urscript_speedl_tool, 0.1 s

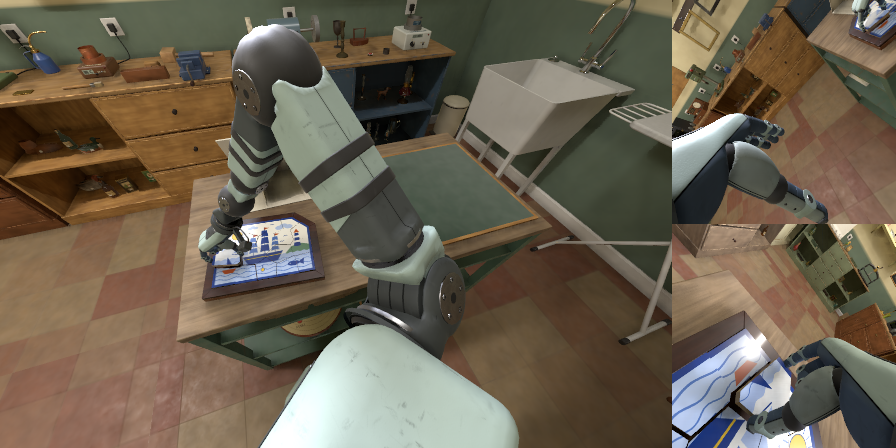R -290 519 288, 3 100 2, -97 4 -25, 44, tips 13 0 105, 13 76 105, 5 37 53, -9 36 47. L -521 291 -168, -1 100 1, 42 1 -91, 81, tips 13 10 103, 18 -89 104, 3 -90 105, -11 -90 102. Base. Head -55 53. Camera 566, 0 80 61, 100 0 0

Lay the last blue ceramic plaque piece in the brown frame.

speedl(in_tool([0.000, 0.002, 0.025, 0.00, 0.00, 0.00]), a=5) # right
rq_move(164) # right
set_thumb([0.000, 0.000, 0.000]) # right
set_index([0.000, 0.000, 0.000]) # right
set_middle([0.000, 0.000, 0.000]) # right
set_ring([0.000, 0.000, 0.000]) # right
speedl(in_tool([0.000, 0.000, 0.000, 0.00, 0.00, 0.00]), a=5) # left
rq_move(0) # left
set_thumb([0.000, 0.000, 0.000]) # left
set_index([0.000, 0.000, 0.000]) # left
set_middle([0.000, 0.000, 0.000]) # left
set_ring([0.000, 0.000, 0.000]) # left
set_base([0.000, 0.000, 0.00])
set_head([0.00, 0.00])
